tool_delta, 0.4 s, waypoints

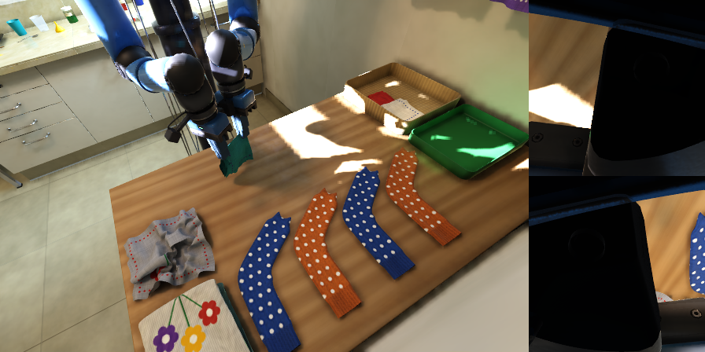R -150 459 463, 12 99 -1, 84 -11 -53, 2. L -100 459 541, 6 99 -12, -84 11 53, 2. Base. Camera 601, -7 77 63, 100 8 0

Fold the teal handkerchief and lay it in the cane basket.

R519537466485496525498 L487442467512504527498 B500500500
